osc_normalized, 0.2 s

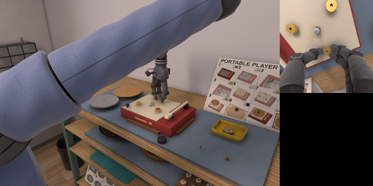R 801 -125 89, -1 1 -100, 49 87 0, 22, tips 0 -23 176, 15 23 178, -15 21 177. Base. Camera 29 -657 506, 69 61 -39, 65 -76 -3

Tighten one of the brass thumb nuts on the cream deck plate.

[0.004, -0.004, 0.002, -0.003, -0.002, 0.583, 0.67, 0.000, -0.009, 0.001, 0.000, 0.000, 0.000, 0.000, 0.008, 0.004, 0.000, 0.000, 0.000]
